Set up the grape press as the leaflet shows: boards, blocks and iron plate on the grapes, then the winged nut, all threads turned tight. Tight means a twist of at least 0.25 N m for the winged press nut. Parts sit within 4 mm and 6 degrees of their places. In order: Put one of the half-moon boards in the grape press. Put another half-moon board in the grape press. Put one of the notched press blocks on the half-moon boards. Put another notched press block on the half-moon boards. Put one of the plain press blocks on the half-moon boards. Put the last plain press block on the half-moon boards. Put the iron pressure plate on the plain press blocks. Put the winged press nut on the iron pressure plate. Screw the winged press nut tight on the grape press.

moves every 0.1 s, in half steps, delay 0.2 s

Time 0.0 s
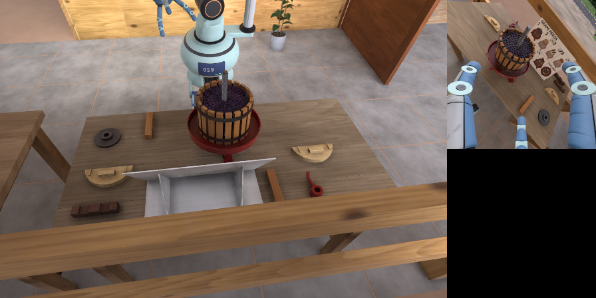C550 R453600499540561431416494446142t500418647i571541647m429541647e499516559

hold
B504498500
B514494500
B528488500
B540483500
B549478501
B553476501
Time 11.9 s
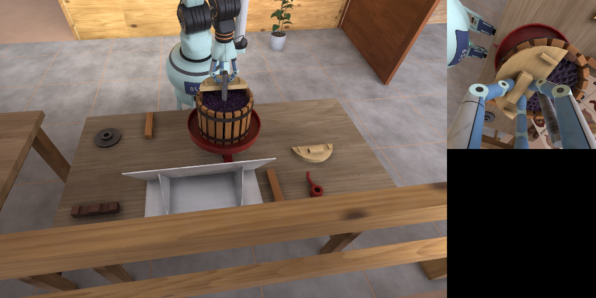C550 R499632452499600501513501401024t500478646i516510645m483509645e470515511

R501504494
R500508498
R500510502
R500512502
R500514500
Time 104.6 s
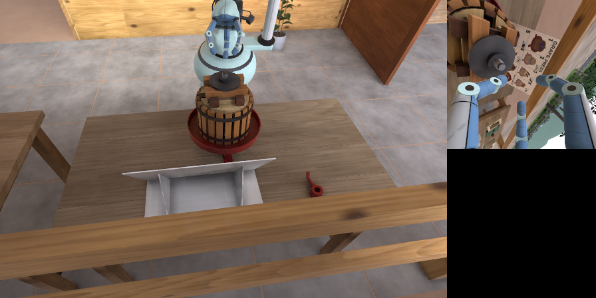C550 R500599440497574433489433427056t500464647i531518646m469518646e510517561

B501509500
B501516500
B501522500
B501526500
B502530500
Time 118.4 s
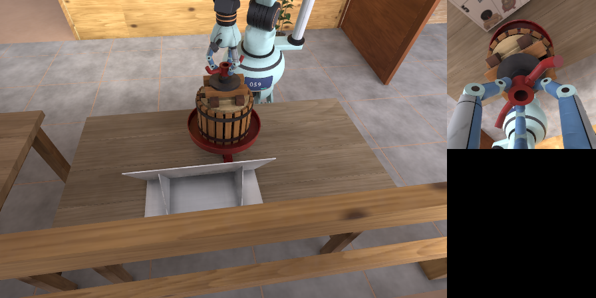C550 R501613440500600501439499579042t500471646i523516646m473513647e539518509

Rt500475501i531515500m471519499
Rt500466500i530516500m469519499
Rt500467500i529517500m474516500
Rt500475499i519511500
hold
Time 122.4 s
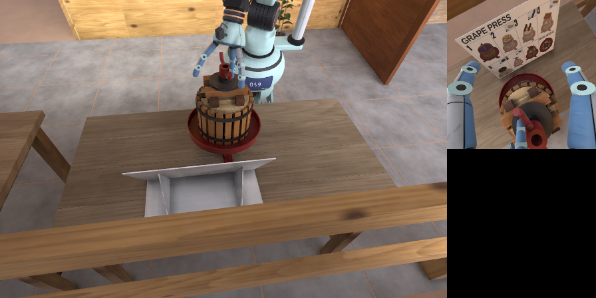C550 R494605414483589457436523573142t500418647i571541647m425541645e540517512

R462500587m505501502
R506500591m502501501
R548502577m499503499
R578502546
R592502506m497502498
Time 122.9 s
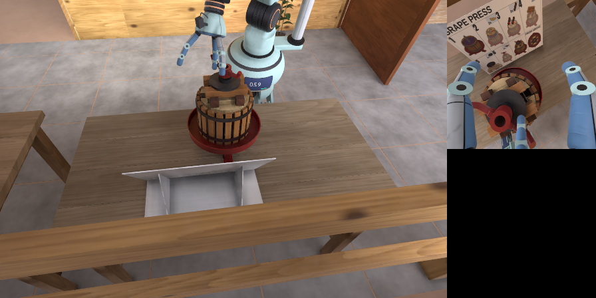C550 R489605433483588456436524573142t500418647i571541647m432540648e547515524

R582502463m497501499
R557502427m496500499
R516502410m497499499
R474502412
R438502434
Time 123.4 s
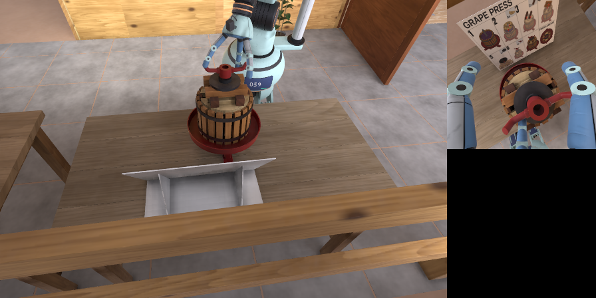C550 R505606422482588457436523573142t500418647i571541647m427543646e545515523

R413502470m503497502
R412500512
R427500547m505498502
R453500564m504500501
R482500566m502501500
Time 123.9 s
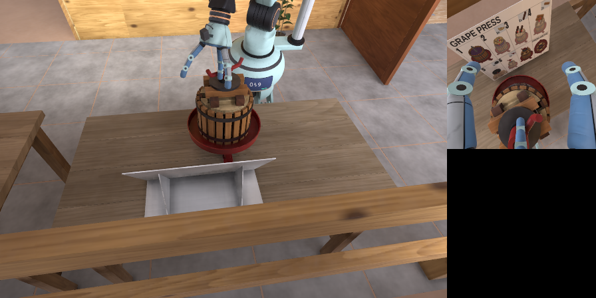C550 R486606418483589457436524573142t500418647i571541647m428539647e539517512

R502500553m500503500
R508502537
R507502521m498502499
Rm498502499
hold
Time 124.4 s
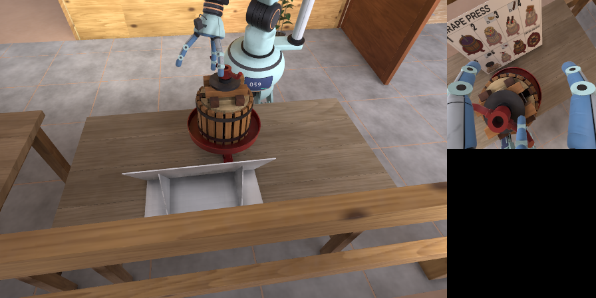C550 R485606430483588456436524573142t500418647i571541647m431540648e544516520

Rm497502499
R500500502
R508500508m497501499
R519500520
R537500528
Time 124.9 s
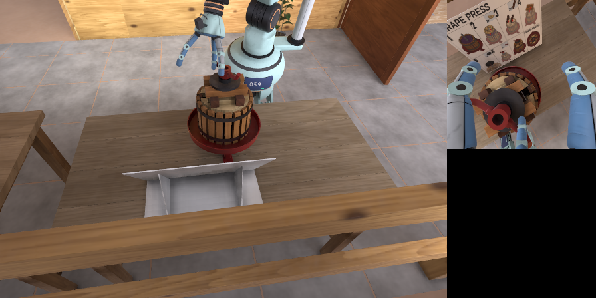C550 R485606431483588456436524573142t500418647i571541647m430541647e544515521

R557500526m498501498
R571502506m498500498
R583502475
R569502441m497500499
R536502416
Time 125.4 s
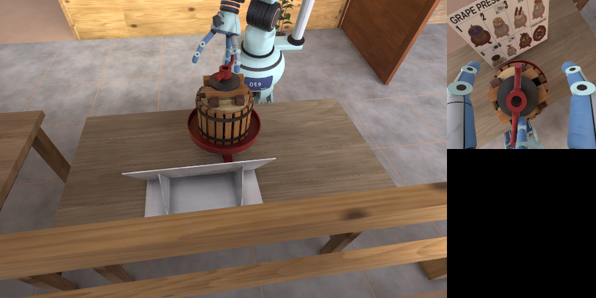C550 R501607433482588456436523573142t500418647i571541647m430542646e549514529

R494502409m498498500
R451502421m500497501
R425502451m502497502
R416502490m504497502
R426500517m505498502
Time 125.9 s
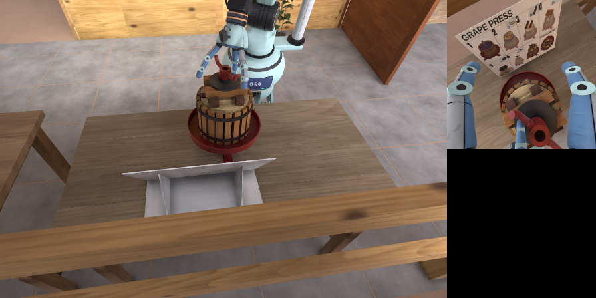C550 R497607414483589457436523573142t500418647i571541647m424541645e541517512

R449500530m506500502
R470500529m503501501
R483500524m501504500
R488500521m499506499
R492502518m498510498
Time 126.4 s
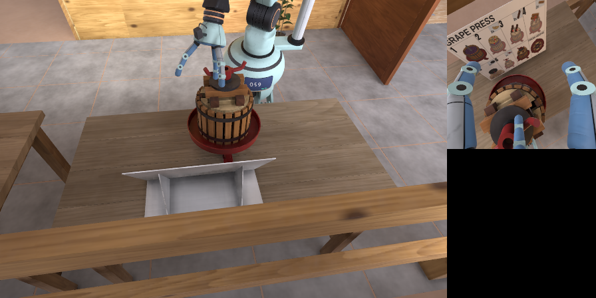C550 R485607419483588456437524574142t500418647i571541647m430531648e539518512

R495502515m497514497
R497502513m496517496
R496502511m494520495
Rm493522494
Rm491524493
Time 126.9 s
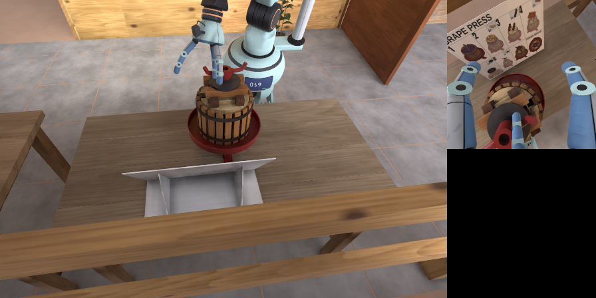C550 R484607421483588456438525574141t500418647i571541647m432526650e540517514

Rm491526492
Rm490527490
Rm490528489
R498498509503494503500m489529488
R498484502m488530488
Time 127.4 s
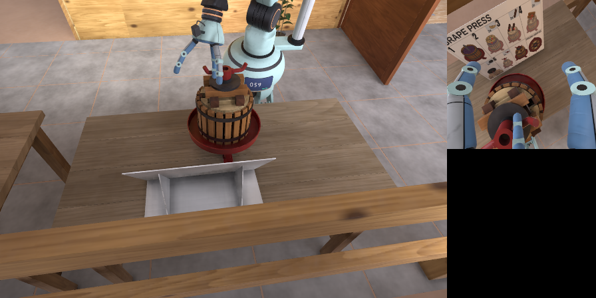C550 R484607421483588456438525575142t500418647i571541647m431530649e540517514

R500464498m488530487
R501436504m488528486
R505412515m488524486
R511406522501496506500m497501498
R516412525497500507500m507486508
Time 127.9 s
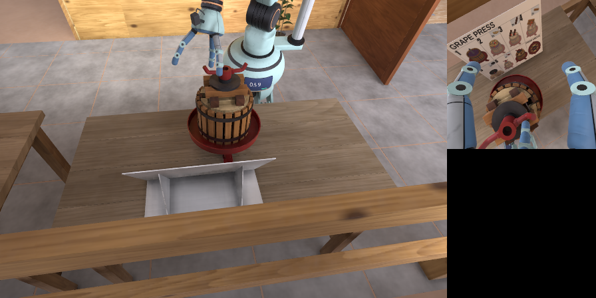C550 R484594421482588456437524574142t500418647i571541647m422561637e542516517

R516424527497500507500m509483510
R514442526499500506500m507486507
R508462519m503491503
R504480509498500502500
R502492502
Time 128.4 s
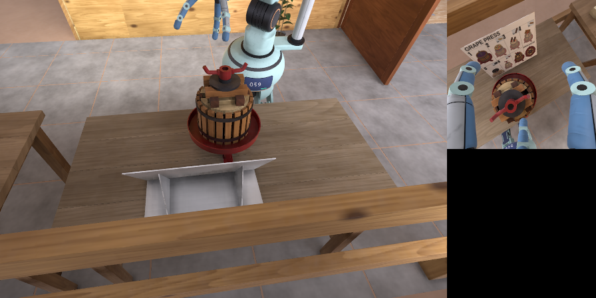C550 R487576428477586454435522573142t500418647i571541647m429544646e549515528

R502498500500500500500
R500500500
hold
hold
hold
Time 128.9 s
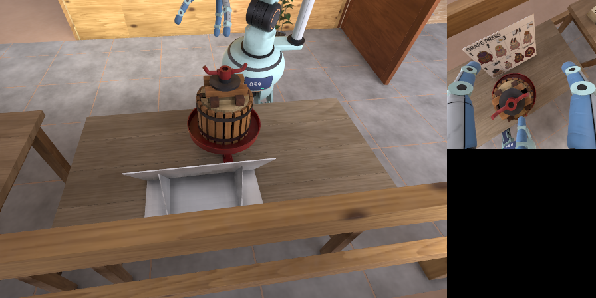C550 R488575428477586454435522573142t500418647i571541647m430541646e550515529

hold
hold
hold
hold
hold
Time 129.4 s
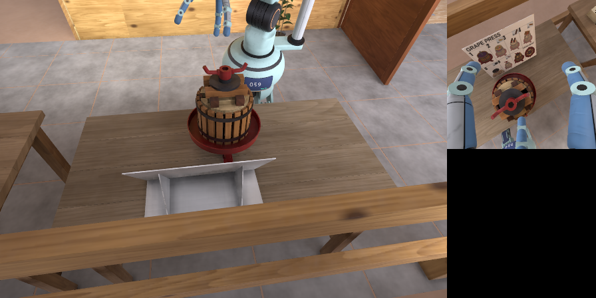C550 R488575428477586454435522573142t500418647i571541647m430541646e550515529

done
